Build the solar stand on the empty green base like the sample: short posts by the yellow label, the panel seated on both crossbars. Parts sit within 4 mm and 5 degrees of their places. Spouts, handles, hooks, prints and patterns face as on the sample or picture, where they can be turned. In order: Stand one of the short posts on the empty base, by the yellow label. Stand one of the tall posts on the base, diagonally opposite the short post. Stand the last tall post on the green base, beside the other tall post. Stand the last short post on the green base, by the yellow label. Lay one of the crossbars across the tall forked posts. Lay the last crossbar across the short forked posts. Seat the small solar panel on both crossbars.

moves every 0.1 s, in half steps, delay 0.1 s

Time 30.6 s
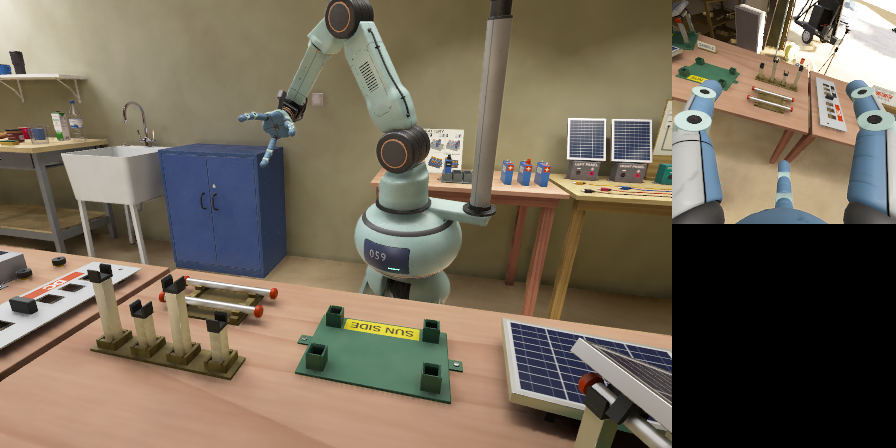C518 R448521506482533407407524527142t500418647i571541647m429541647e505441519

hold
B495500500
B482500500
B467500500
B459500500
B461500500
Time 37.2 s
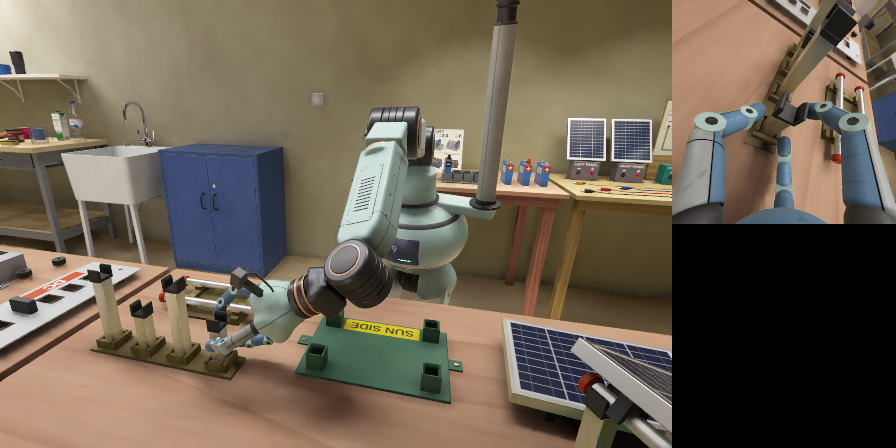C518 R454584372417552520524500597047t500468647i527516646m473516646e527510433

Rt500506500i495497500m505497500
Rt500512500i490494500m510494500
Rt500512500i490494500m510494500
Rt500512500i490494500m510494500
Rt500504498i495496497m504498498
Rt500511493i485489490m512493492
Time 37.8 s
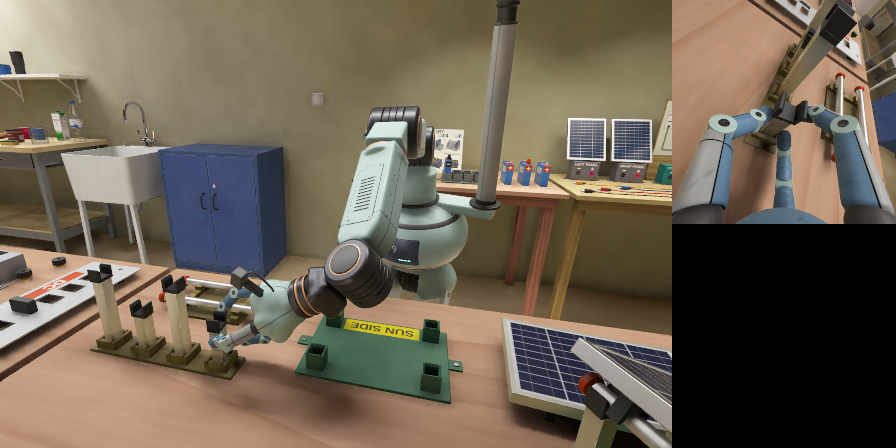C518 R454583372417552520524500597027t500479648i519513648m483510647e527510433

Rt500519489i477483484m520488486
Rt500522488i479483485m519487487
Rt500524488i489486492m514487491
Rt500523489i496487496m508487494
Ri496486496m507486494
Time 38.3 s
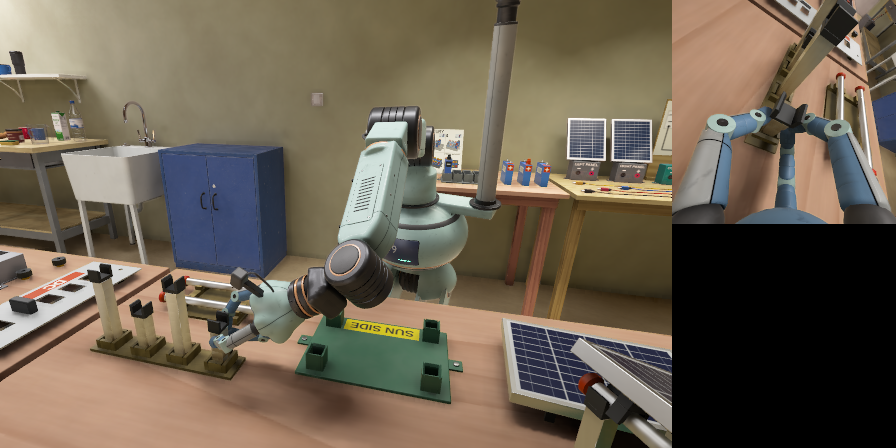C518 R454584372417552520524500597013t500478646i506509641m494509641e527510433

Ri496485494m506485493
hold
R499496502t500524488i496485494m504484494
R500482500
R502466501t500524487i498485495m503484494
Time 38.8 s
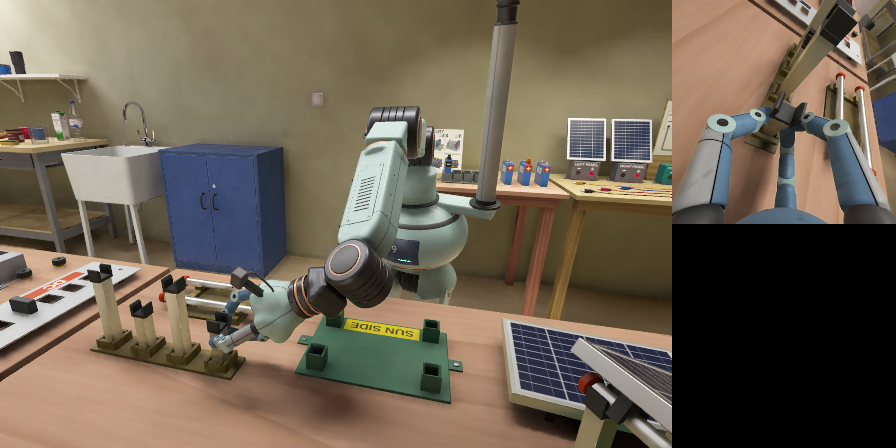C518 R454583372417552520524500597013t500478647i506508642m494508642e527508433

R510458507
R522456515t500525487i499485495m502483494
R545460527
R567464542499500497500i500484496m500482495
R580472552497500497500
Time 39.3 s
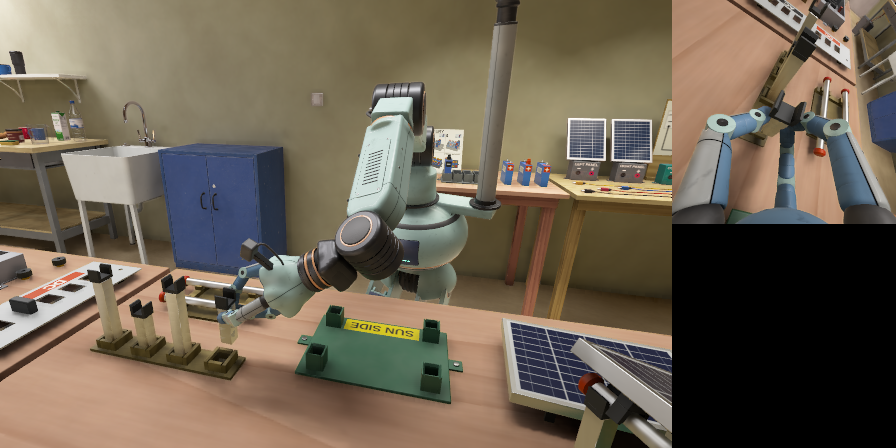C518 R461572377417552519523501597013t500478647i507508642m494508642e531491437

R586478557497500497500t500525486i502484496m499482495
R589484556497500497500
R590490557
R590496557499500497500
R589502556497500497500
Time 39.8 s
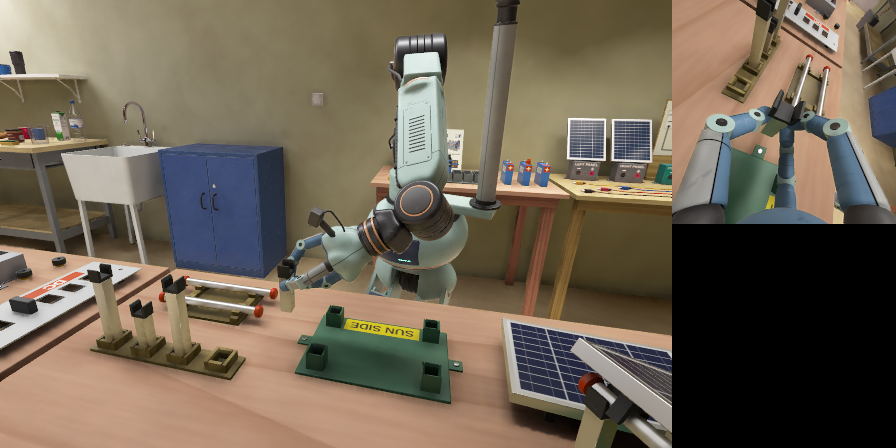C518 R484567392417554516521503598013t500477647i507507642m494508642e542472445

R575510548
R559520538499502497500t500527485i502484496
R536528523
R514530509
R502520501
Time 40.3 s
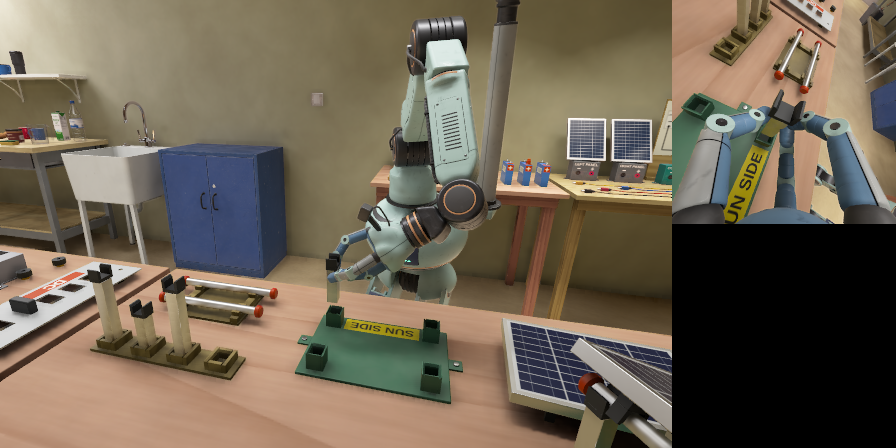C518 R499572402418555515521504598013t500477647i508507642m494508642e547470446

R500508500501500498500
Rm498483496
hold
hold
hold
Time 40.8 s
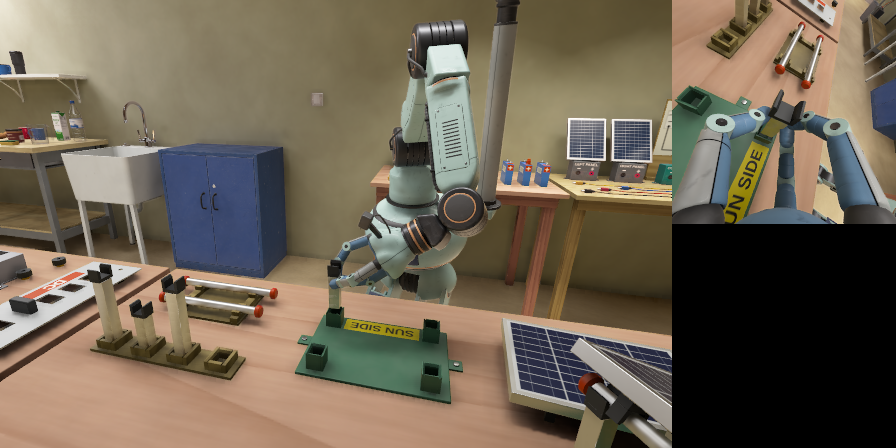C518 R500574402418556515521504598013t500477647i508507642m494508642e547470446

R501504503497502501500
R502508505497502503500
R502510505497502503500
R501510503497502503500
R501512503
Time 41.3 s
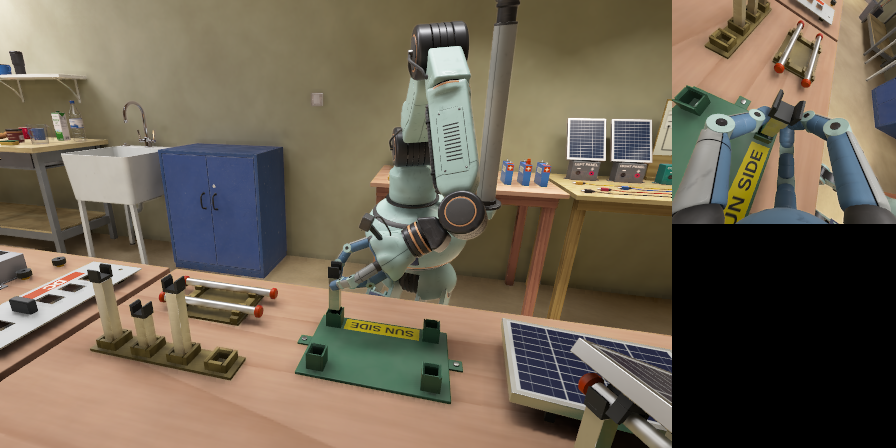C518 R500575403418555515523507597013t500477647i508507642m494508642e548472445

R502512501
R500512500
R500512500
R500512500
R500512500
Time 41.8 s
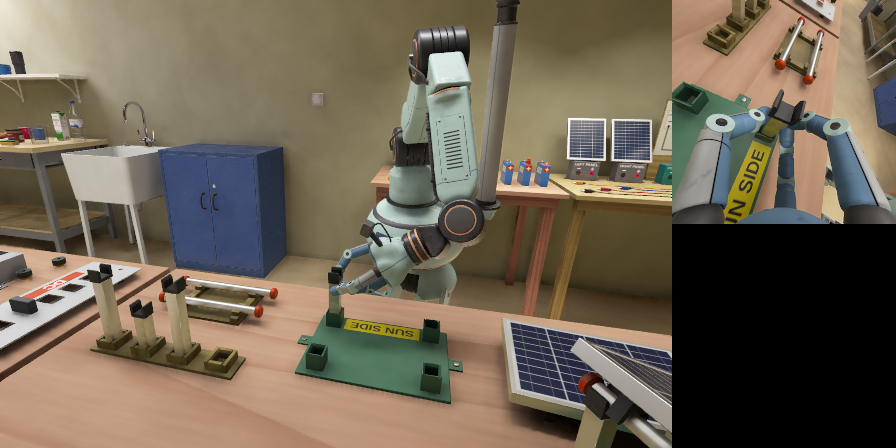C518 R500579403418554515523507597013t500477647i508507642m494508642e548474443

R499510502
R499510502
R500512500
R500512500
R500512500
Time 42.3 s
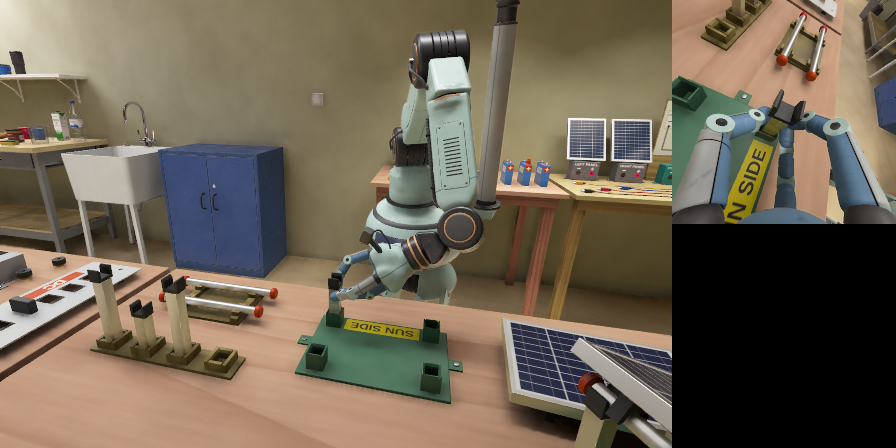C518 R500582403418554515523507597013t500477647i508507642m494508642e548476442

R499510502
R499508502
hold
R500502500
hold
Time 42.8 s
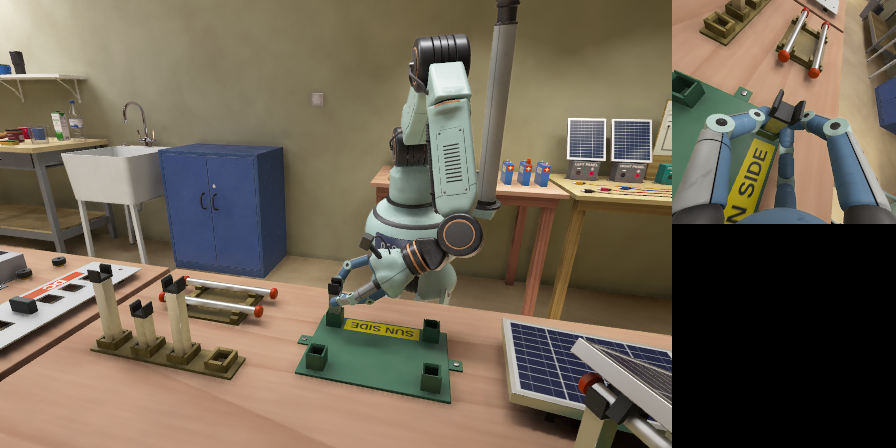C518 R500584403417554515523508597013t500477647i508507642m494508642e548477441

hold
Rt500517492i499494498m501492498
Rt500503499i500498500m500498500
Rt500498500i502501500m498501500
Rt500496500i504501500m496502500
Rt500493499i511505501m488505501
R500500500t500490499i518508503m482507503
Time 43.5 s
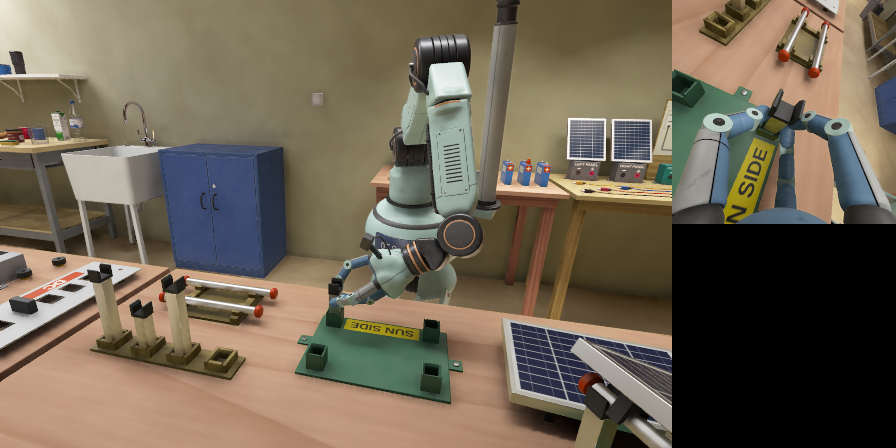C518 R500584403417554515523507597020t500473647i510509642m491510642e548477441

Rt500495500m485506504
Rt500500501i509504503
Rm495501502
Rt500502500
R507496499
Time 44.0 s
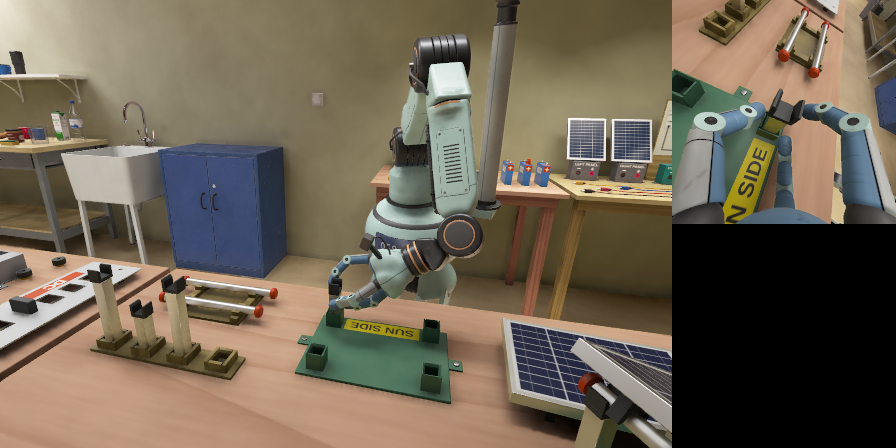C518 R500584403418554515523507597047t500468647i527516647m474516646e548477441

R520486496
R531478495
R536474493i501500500
R533470486
R518460475502500501500
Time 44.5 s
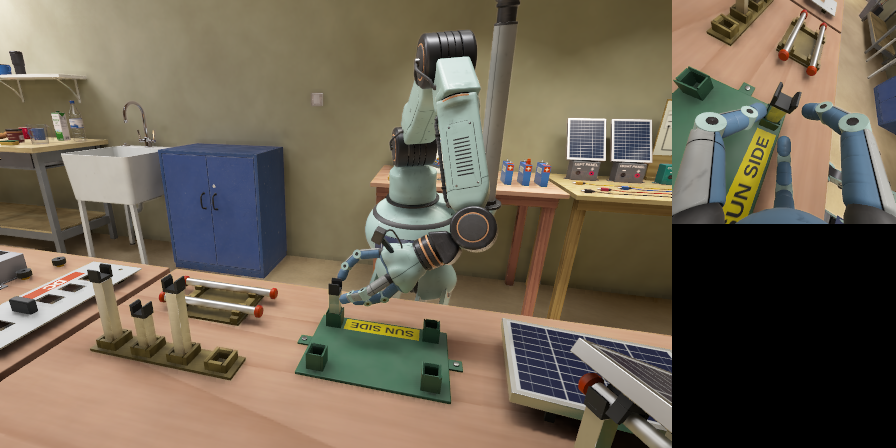C518 R507579402417554515523507597047t500469647i527516647m473516647e552474443

R493454464
R463452452504500502500
R438454447
R422462449504498502500
R416468453504498502500
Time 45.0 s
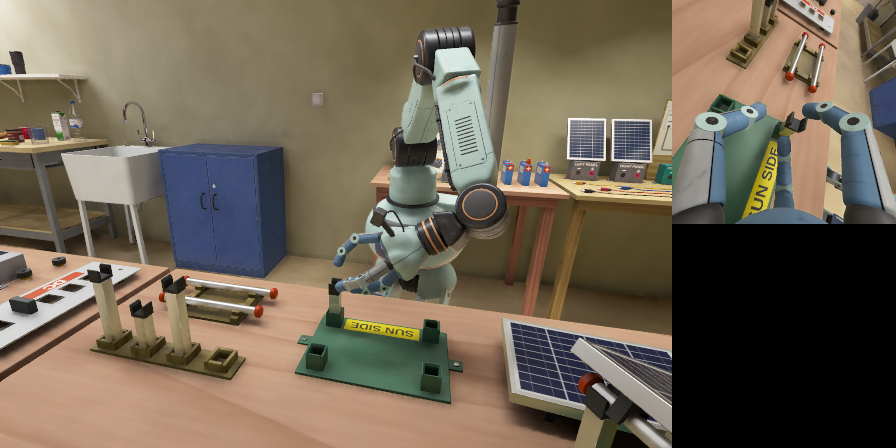C518 R499567390417554517523505597047t500469647i528516647m473516647e547474443

R413472455504498502500
R412478457504498502500
R408484460504498502500
R406490465503498503500
R402496468503498503500
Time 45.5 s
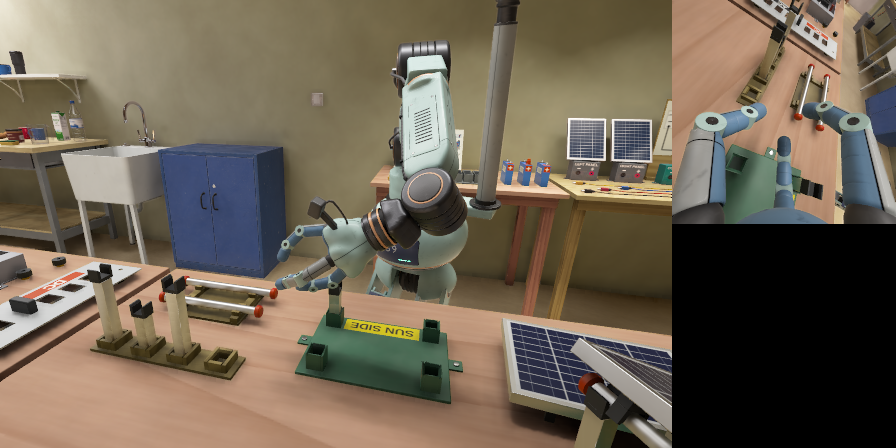C518 R475561379417552519523501597047t500469647i528516647m473516647e536483440

R403504475503498503500
R408514484
R426520494502498501500
R446520502
R467516505
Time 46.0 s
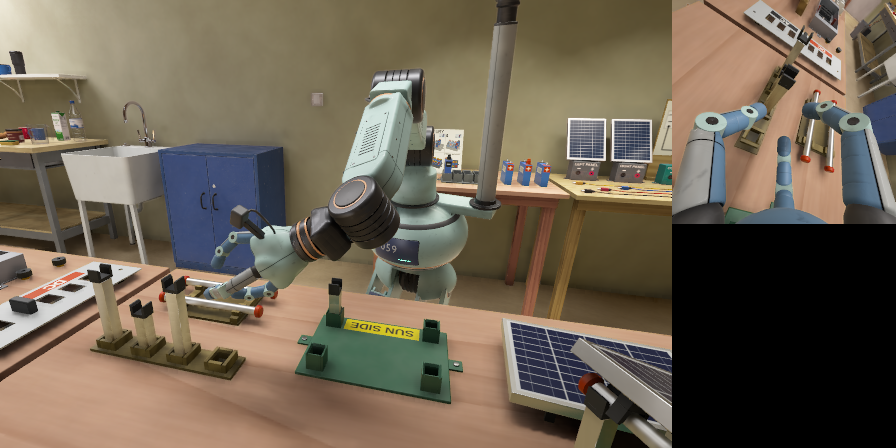C518 R452563374416551520522498597047t500469647i528516647m473516647e526495437

R488508503499500502500
R497504501
R500502500
hold
hold
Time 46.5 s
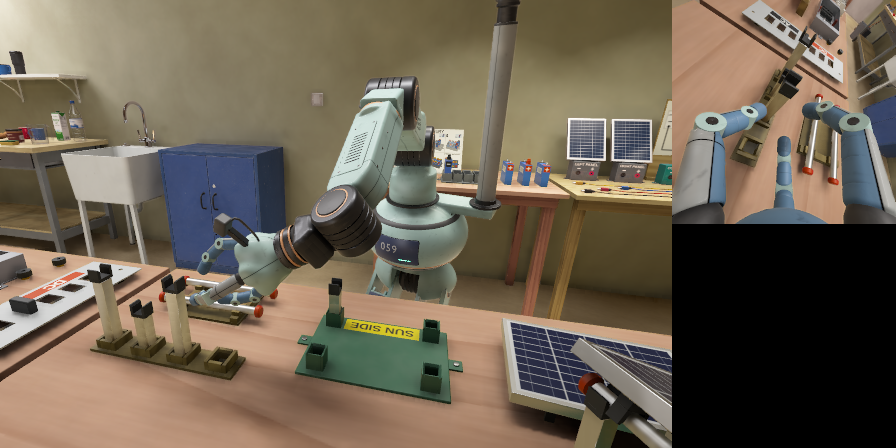C518 R449565375416551520522499598047t500469647i528516647m473516647e525496437

hold
R484510501500502500500
R465520504
R455526506498502499500
R456526509
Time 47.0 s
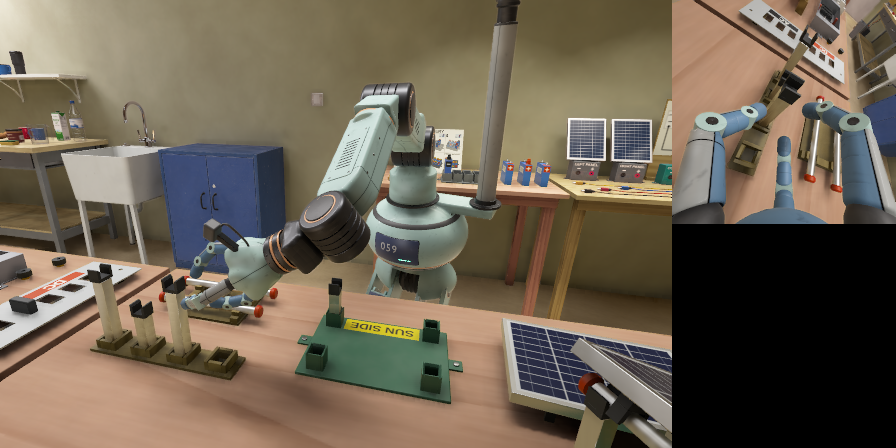C518 R443569376416551521523499597047t500469647i528516647m473516647e522501437

R463522509
R473516505
R486508502
hold
hold
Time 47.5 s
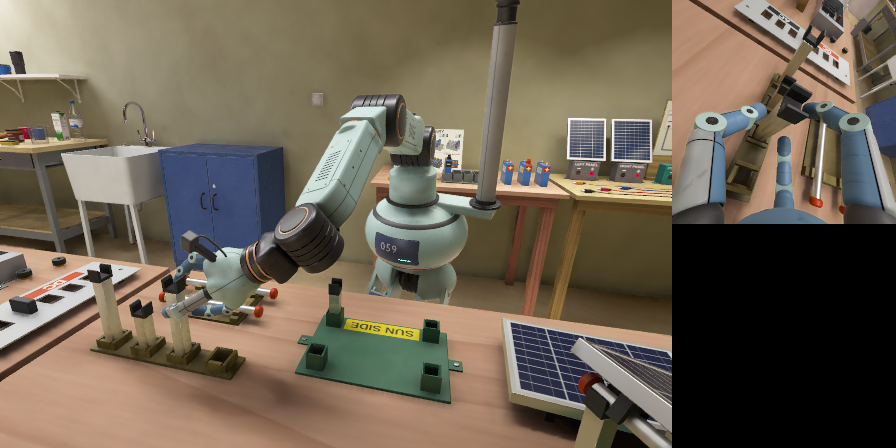C518 R437572377416551521524500597047t500469647i528516647m473516647e519504437

Rt500512500i490494500m511494500
hold
Rt500512500i489493500m511493500
Rt500503500i490494500m505497500
Rt500505498i495496497m506496497
Rt500514493i487491491m515490490
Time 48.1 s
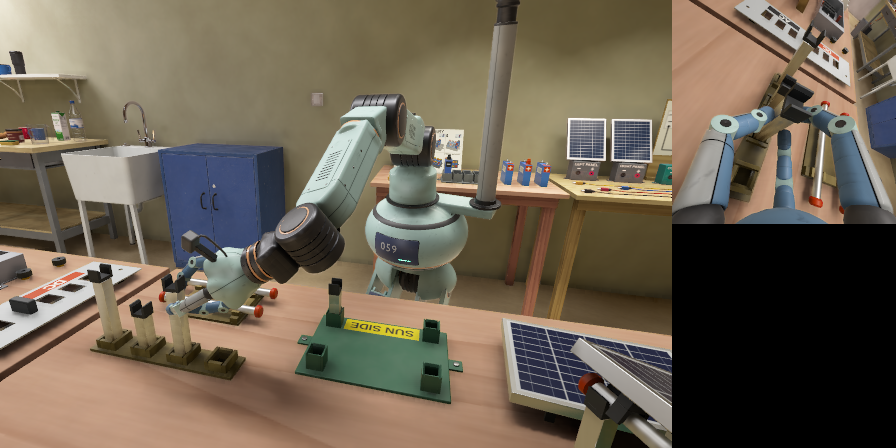C518 R437572377416551520524500597025t500478648i516511648m483510648e519504437

Rt500522488i480486485m523486484
Rt500523487i481485486m521485485
Ri487485489m514484489
Rt500522488i491485491m509484491
Ri492484492m508483492
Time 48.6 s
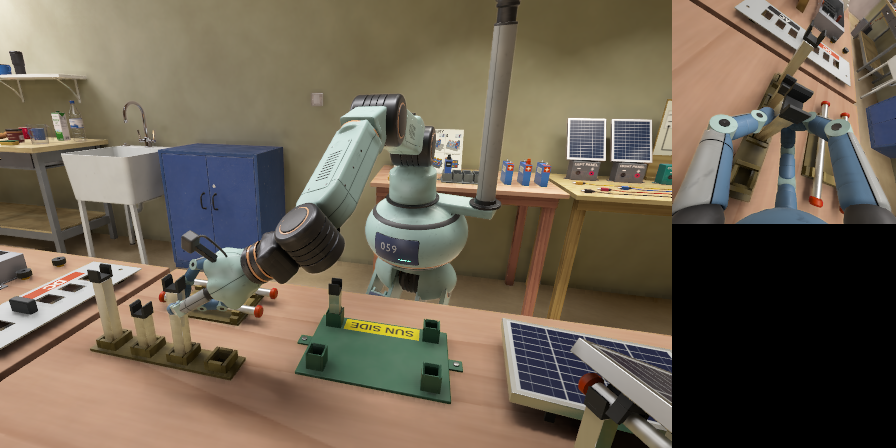C518 R437572377417551520524500597014t500479647i508509643m493509642e519504437

hold
Ri493484492m507483492
R500490500
R500474500t500523487i494484492m505482492
R504458500502498501500
R513444500502494501500t500524487i495484493m504482493
R530442496500486500500
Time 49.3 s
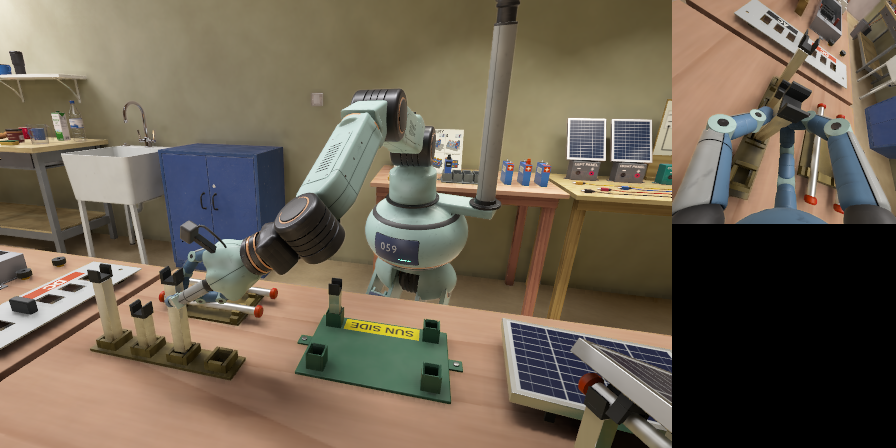C518 R437566377416551520522499597013t500478647i508508643m493508642e520497439

R551448495500476500500i496485494m503482494
R567456493501468498500
R576464493501464498500t500525486i497484494m501481494
R578470494501464498500
R580476493501464498500i498484494
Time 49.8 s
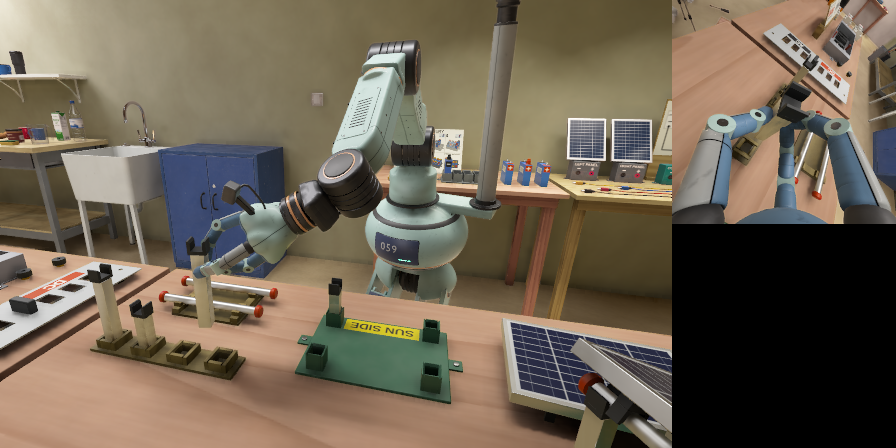C518 R453553375414551497496499600014t500478647i509508643m493508643e529473448

R583480492501464498500
R583484492501464498500t500526486i499484495m500482495
R583488492501464498500
R581490491501466498500
R581492491501466498500
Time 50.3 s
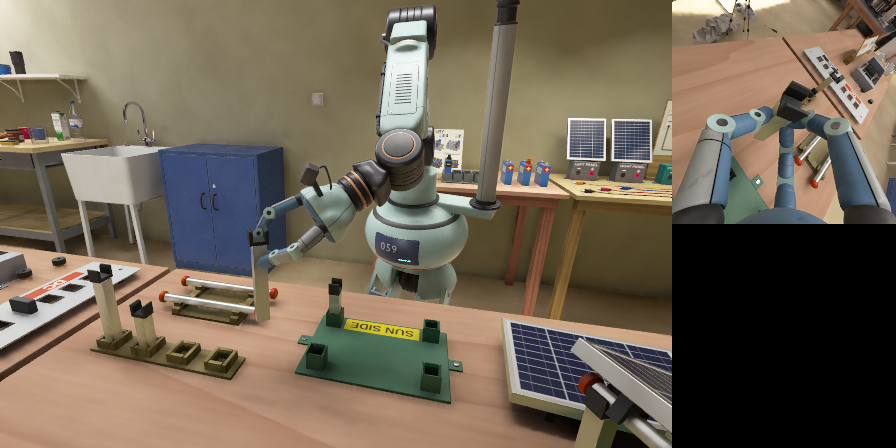C518 R476549372420552469462498593014t500478647i509507643m493508643e537459457

R584494490501464498500
R581496491501464498500
R581500491501464498500
R581502491501464498500
R581504491501464498500
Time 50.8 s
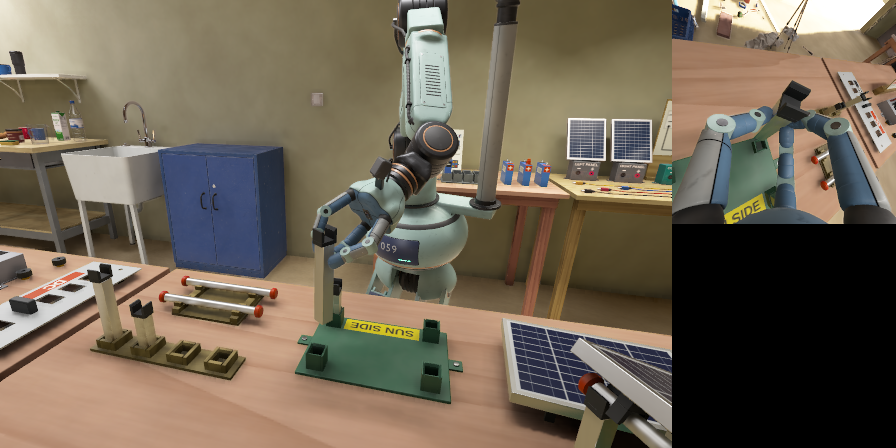C518 R499548368436553444434498575014t500478647i509507643m493508643e543452464

R581508491501464498500t500527485
R579512490501464498500
R579516490500462500500
R577522491500462500500
R570532492501466498500
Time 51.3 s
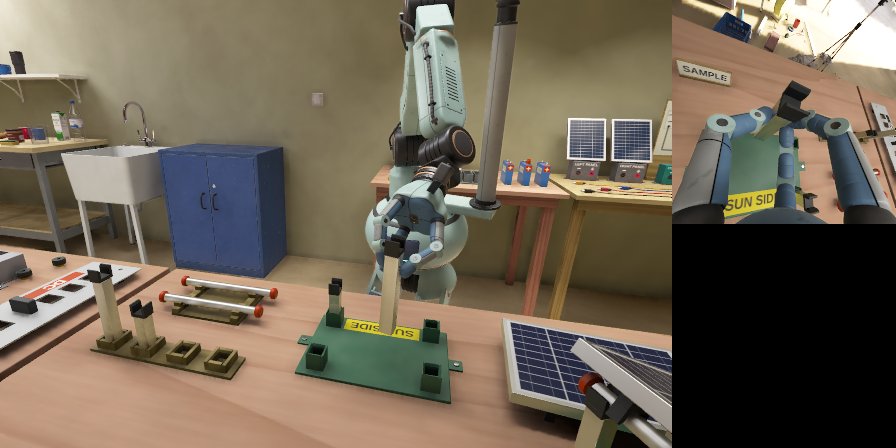C518 R522551365459553426412498548014t500478647i509507643m493508643e546450466

R559544492501470498500
R538548493499478497500
R519544498
R504530500500496500500
R500514500
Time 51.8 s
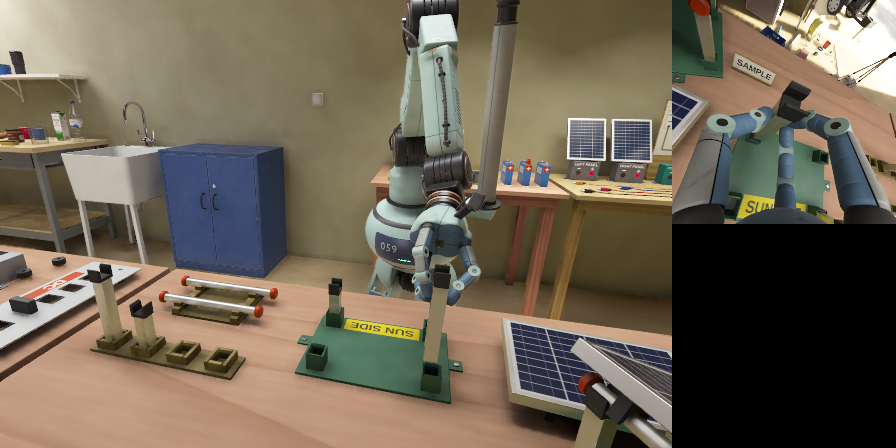C518 R533562364474554420405499530014t500478647i509507643m493508643e546455460

hold
hold
R500502500
hold
R500500500
hold
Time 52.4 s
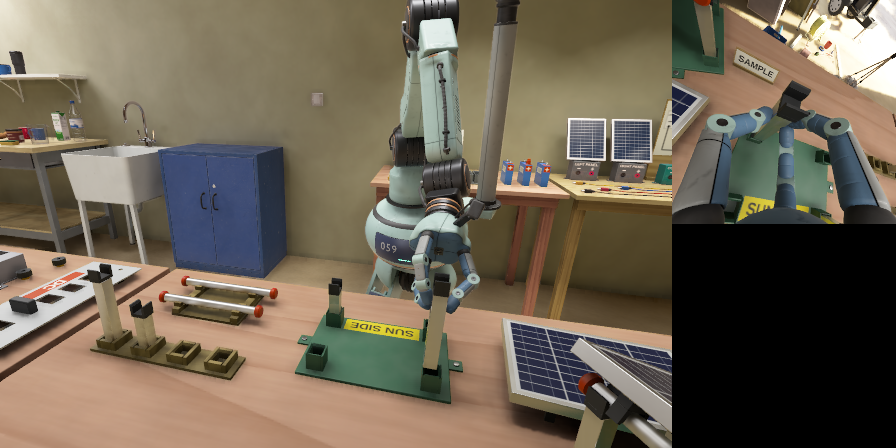C518 R533563364475554420404499529014t500478647i509507643m493508643e546455460

hold
R500500500498500499500
R501502498496502498500
R502506496497504497500
R502510496
R500510500
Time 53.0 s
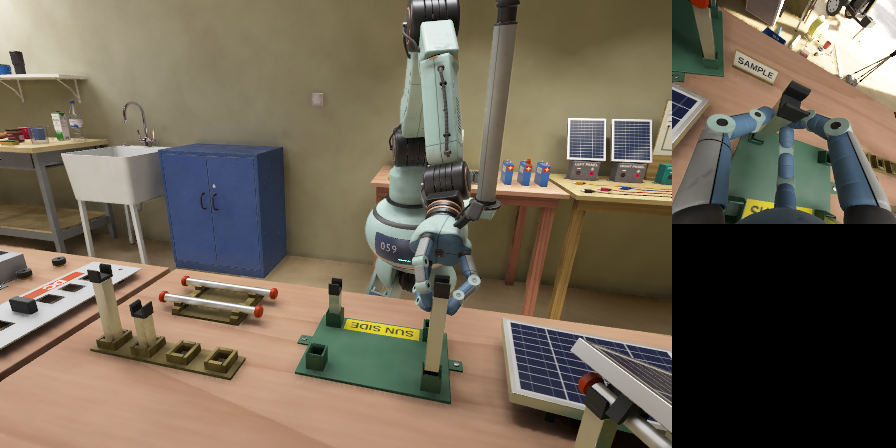C518 R534564363474553419405501531014t500478647i509507643m493508643e546457458

R500510500
R500512500
R500512500
R498512499
R500510500
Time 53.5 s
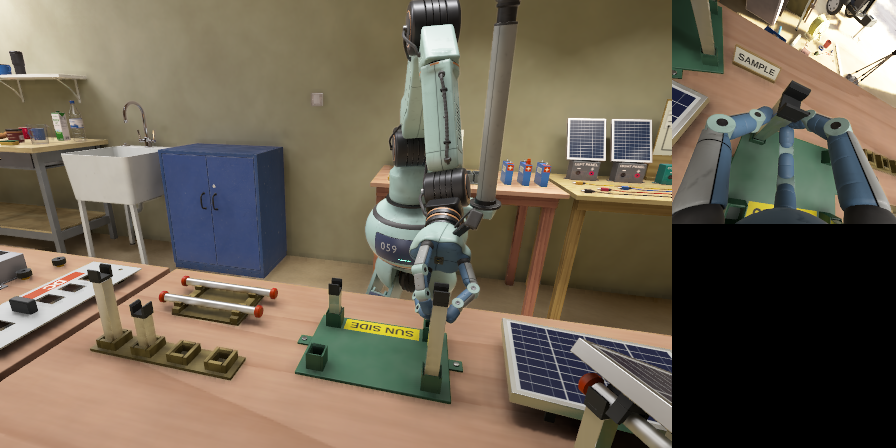C518 R533567363474553419405501531014t500478647i509507643m493508643e546459456

R500510500
R500512500
R500512500
R500510500
R500510500
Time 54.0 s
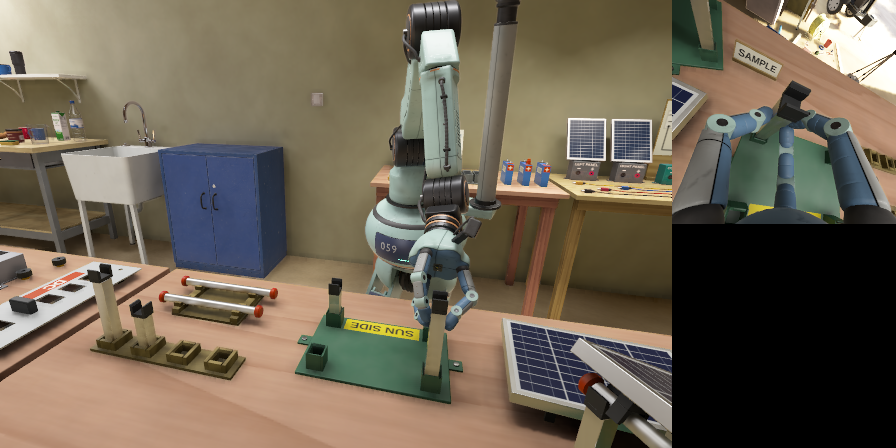C518 R534570363474553419405501531014t500478647i509507643m493508643e546461454

R500510500
R500508500
hold
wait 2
Rt500517492i497494497m502492498
Rt500503499i500498500m500498500
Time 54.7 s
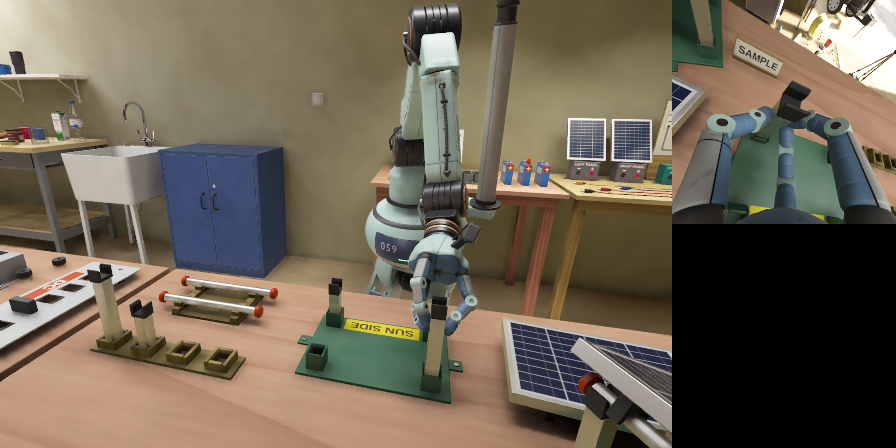C518 R533572363474553419405501531014t500478647i509507643m493508643e546462453

Rt500498500i502500500m498501500
Rt500496500i504501500m497501500
Rt500493500i510504501m489505501
Rt500490499i517507502m483507502
Rt500495500i513506503m485506503
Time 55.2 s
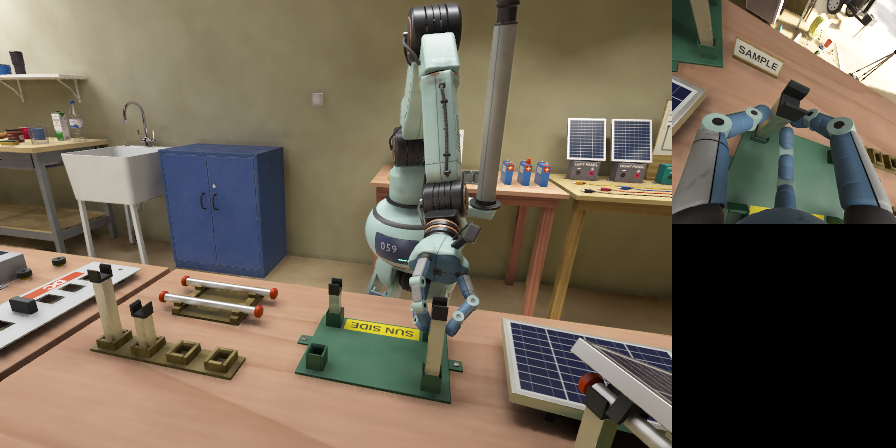C518 R533572363474553419405501531028t500471647i516511644m486511643e546462453

Rt500499500
Rt500502500i503501501m495501502
R499500502
R503496508i501500500
R506486520
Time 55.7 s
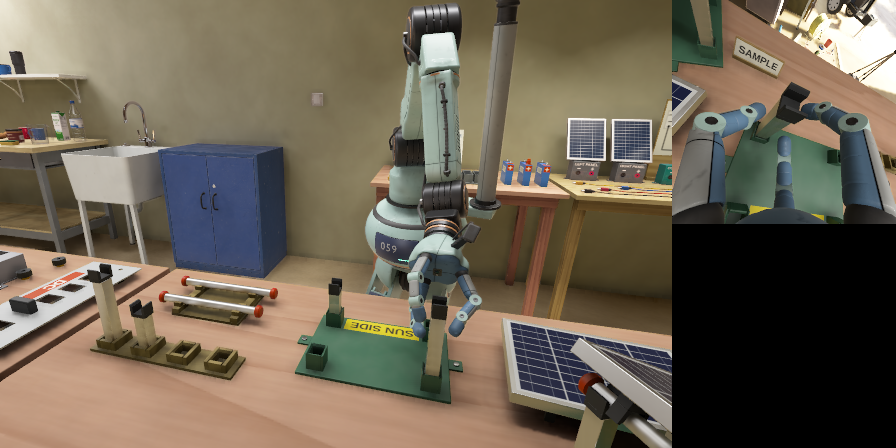C518 R533572363474553419405501531046t500468647i526515646m473515647e546461454

R509478533
R507474538
R490474537
R458472534499500502500
R427474530
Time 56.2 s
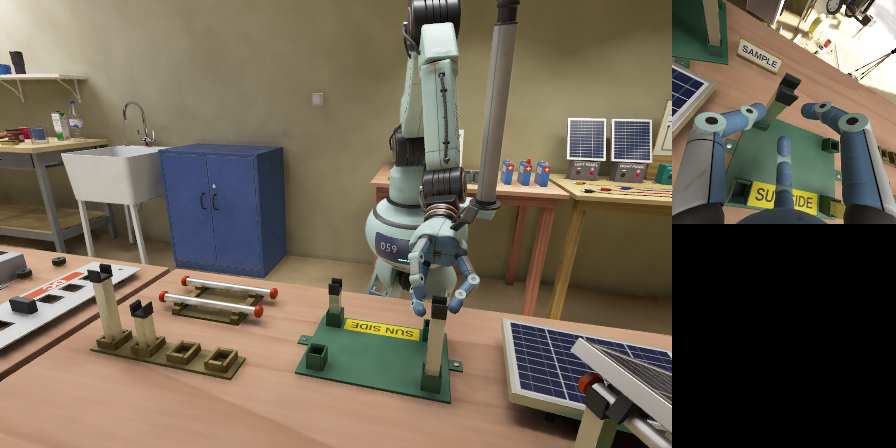C518 R533566372474553419405501531046t500468647i527515647m473515647e544454462

R405478525497500501500
R398482521
R392486519
R392488519499500502500
R390490520
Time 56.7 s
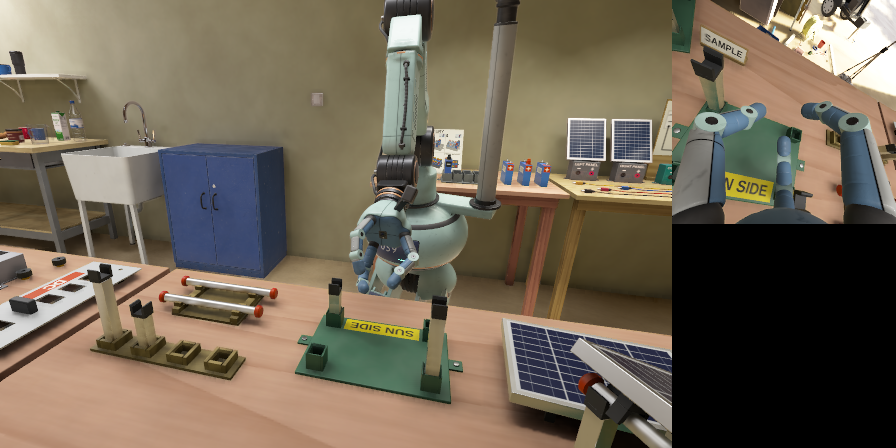C518 R507560378475551418405501530046t500468647i527515647m473515647e532451469

R391492520499500502500
R391494522499500502500
R392496523497500501500
R394496524497500501500
R393496526499500502500
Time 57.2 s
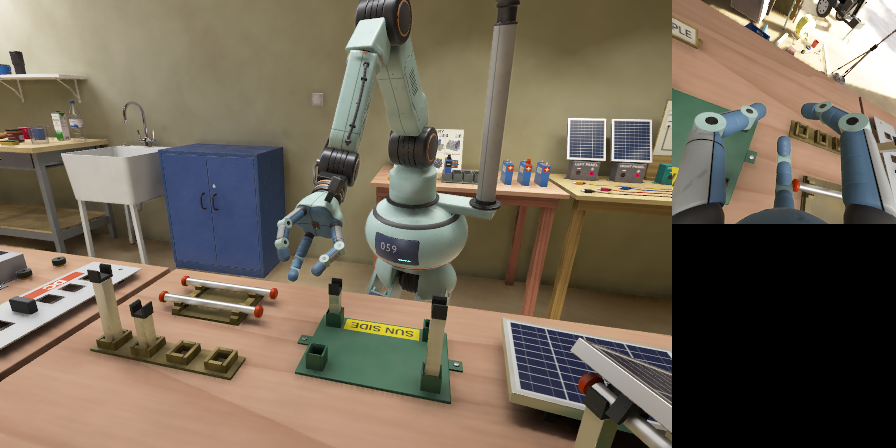C518 R478559384475550417405501530046t500468647i527515647m473515647e519454473

R393496528499500502500
R394500528499500502500
R394500530498500504500
R396500529
R395502531497500501500
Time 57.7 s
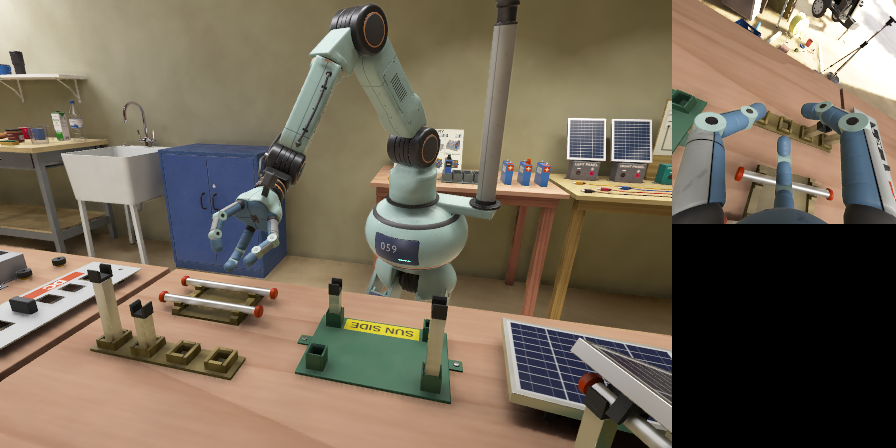C518 R449558391475548416404500529046t500468647i527515647m473515647e505460477

R395504533497500501500
R396504534
R397506532499500502500
R395510531
R403514524497500501500
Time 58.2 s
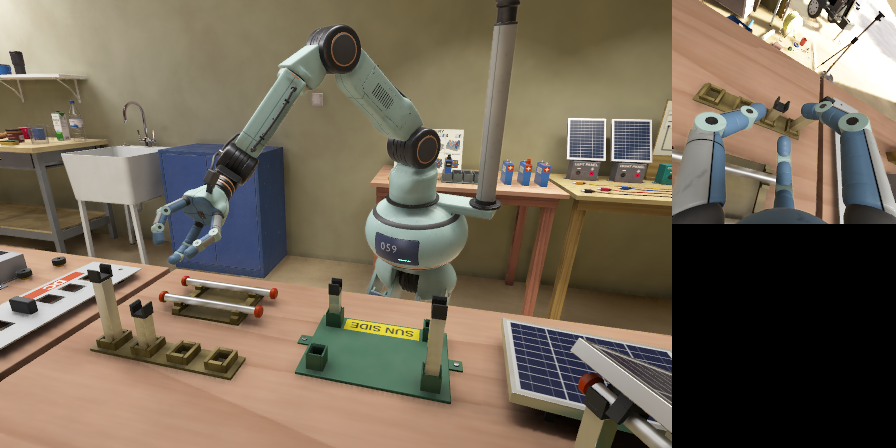C518 R421560400475547415404500528046t500468647i527515647m473515647e490471481

R417518508
R437522493
R465520480499502502500
R485514475
R496508485
